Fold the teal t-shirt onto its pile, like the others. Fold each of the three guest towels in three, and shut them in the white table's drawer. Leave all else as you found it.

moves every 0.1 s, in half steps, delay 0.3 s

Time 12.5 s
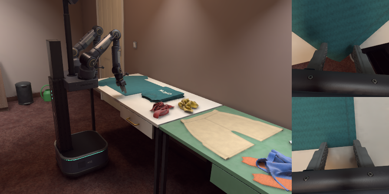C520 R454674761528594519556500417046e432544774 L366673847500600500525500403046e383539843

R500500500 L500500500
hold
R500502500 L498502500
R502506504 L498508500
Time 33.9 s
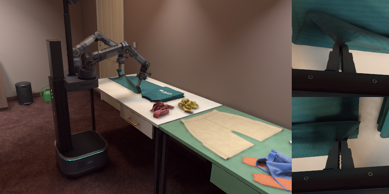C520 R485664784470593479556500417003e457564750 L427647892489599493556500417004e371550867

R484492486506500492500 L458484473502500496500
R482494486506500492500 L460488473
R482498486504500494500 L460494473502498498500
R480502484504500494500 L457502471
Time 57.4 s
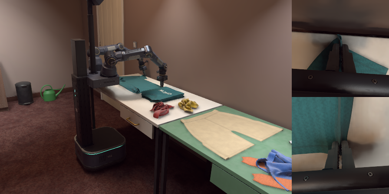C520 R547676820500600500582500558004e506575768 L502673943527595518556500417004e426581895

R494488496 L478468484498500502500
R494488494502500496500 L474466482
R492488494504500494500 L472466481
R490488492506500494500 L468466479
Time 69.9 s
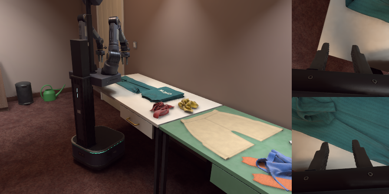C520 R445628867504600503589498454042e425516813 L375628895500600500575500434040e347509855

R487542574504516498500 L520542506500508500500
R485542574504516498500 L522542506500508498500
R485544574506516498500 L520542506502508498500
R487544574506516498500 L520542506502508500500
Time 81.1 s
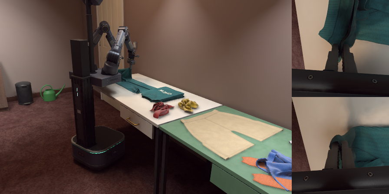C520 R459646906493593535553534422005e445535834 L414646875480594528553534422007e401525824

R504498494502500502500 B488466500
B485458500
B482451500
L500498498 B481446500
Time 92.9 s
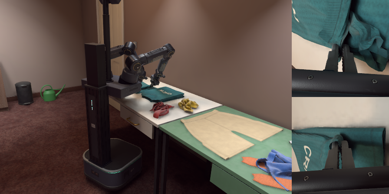C520 R520672820473576559543564437004e551567737 L474672789464577553543564437007e468563722

R504500494500500500500 L502500490e500502498
R498500498 Le500502500
hold
hold
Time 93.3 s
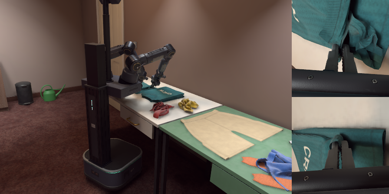C520 R522673817473576559543564437004e552568735 L476672785464577553543564436007e467563721

hold
hold
hold
R498498502
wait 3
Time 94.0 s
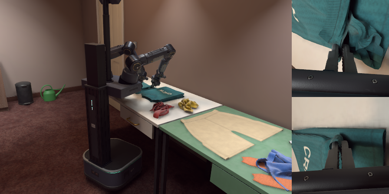C520 R522673817473576559543564437004e552567735 L476672785464577553543564436007e467563721

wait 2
R498498500500500500515 L496498500500500500513
R496496500 L496496502500498500500
R496494500498500500518 L496492502500498500515
R502492490494500496500 L502492492496498496500
R512492480490500492500 L512492480492500492500
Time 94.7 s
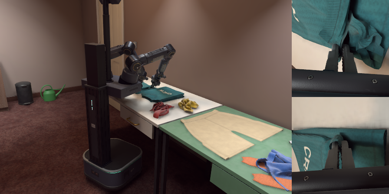C520 R522673818472576559543564437004e552567735 L476672785464577553543564436007e467563721

R521494466488500490500 L521494466488500490500
R527494458486500490500 L527494458484500490503
R523492464482500488500 L523492464482500488500
R514486478480500486510 L514488476482500486508
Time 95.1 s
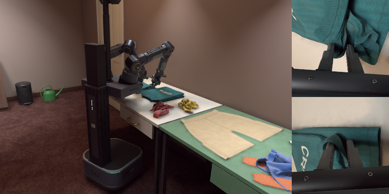C520 R524672815475580555545559433022e549562737 L478671783466580550545560434022e467560722

R504474490476498486500 L504476488480500484500
R500464496474498486518 L500464496476500482508
R498454500474500484500 L498456500476500482500
R498452500474500484527 L498452502476500482509
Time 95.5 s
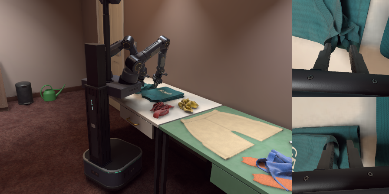C520 R529669808483590540551543425022e534547746 L482668776475590536551544426033e464548729

R496452502474498486500 L498454502476500484500
R494458502476498488509 L496462504478500486509
R492462500476500490500 L498466506480500486500
R490466500476500492508 L500468508482500486507
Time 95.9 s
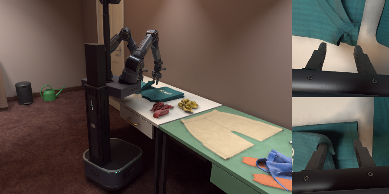C520 R528659808493597522555522419049e510537757 L482658776488597518555522420050e457532745

R490468502478498492500 L500470510484500488500
R490472500482498494500 L500476512486500490500
R492484498488500496500 L498486506492500494500
hold
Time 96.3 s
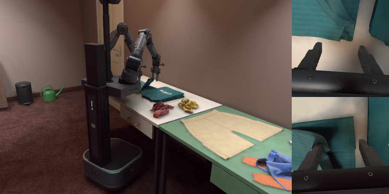C520 R527652808498600507556507417067e499535761 L482652778496600506556507418066e451525757

R500500498500500500500
R500500498 L500500498500500500500
hold
hold
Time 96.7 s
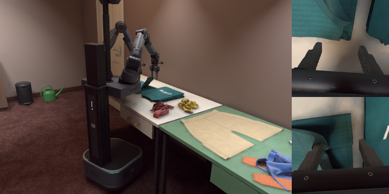C520 R526649808500600499556499417067e493536763 L483649779500600501556501417066e447522765

hold
R504510498500500502494
R510522498498500504486
R512528496496500506500
R512528496496500506483
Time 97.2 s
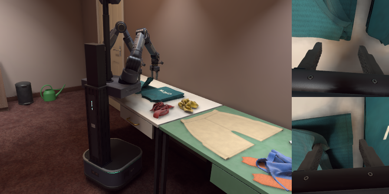C520 R526649808500600500556500417067e494536763 L483649779500600500556500417066e447522765

R512528494496500506500
R514530494496500508496
R514532494492500514500
R510534490484500520497
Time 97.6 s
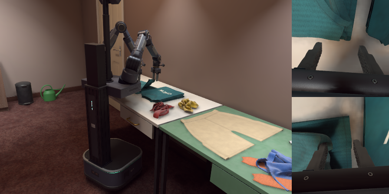C520 R529655808496600497556500417045e498540765 L483649779500600500556500417066e447522765

R508532490482500524500e542564521
R508530492482500526500
R502522492482500526500
R496512490482500526500
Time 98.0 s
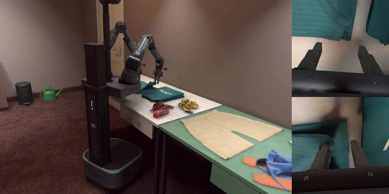C520 R532663806483598488556500417038e508553769 L483649779500600500556500417066e447522765

R490504490482500526500
R486502490482500526500
R484500490482500526500
R486498488484500522500
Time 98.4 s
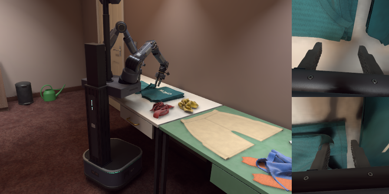C520 R532668805464590476556500417038e517566771 L483649779500600500556500417066e447522765

R486490490488500516500
R486482494492500510500
R488472498494500506500
R490468500496500504500
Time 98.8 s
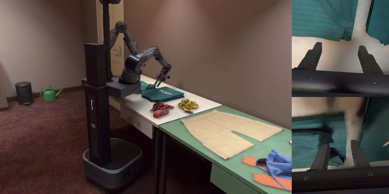C520 R530668803449579466556501417038e521576771 L483649779500600500556500417066e447522765

R492478500
R494492498
hold
hold
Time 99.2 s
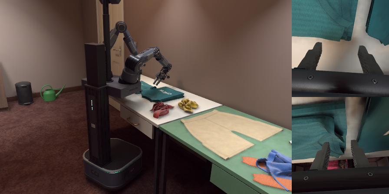C520 R527662803445574462556500417038e521575771 L483649779500600500556500417066e447522765

R500498498
hold
R498498498500500500503
R496498500504500496500 L498502500
R494500504510500488506 L498506500502500500497
R492500508514500482500 L498512500502500502500
R492498510518500480505 L498516502502500502500
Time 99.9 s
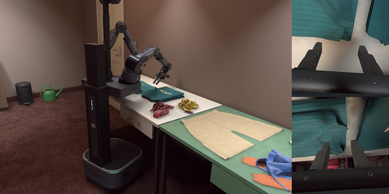C520 R527662802445574462556500417038e520574771 L483649779500600500556500417066e447522765

R494500510518500478500 L498520502
R494500510520502476505 L498522502502500502500
R492500510520502476500 L498524502504500502500
R494500508520500476504 L498528502504500502497
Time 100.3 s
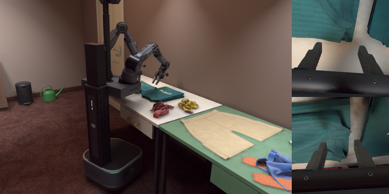C520 R526662804454583470556502417049e517565771 L483652779499600502556502417066e449524764

R496502506520500476500e460458495 L498530502
R496502506520502476500 L498530502502500500500
R496508506520502476500 L496532502
R496518506520502478500 L498532502
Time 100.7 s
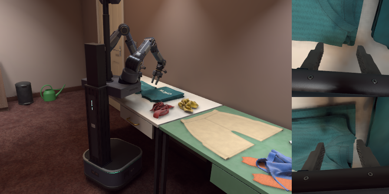C520 R525663806470594483556503417058e510554769 L483658780497600504556505418060e454528763

R496526504518500480500 L498532502
R498528504516500482500 L496530500
R498520502512500488500 L498522500
R498508500 L498510498
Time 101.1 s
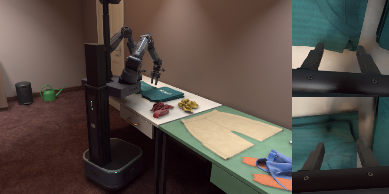C520 R525666808489599499556506417058e501546769 L483666781497600505556506418060e460535765

hold
hold
hold
hold
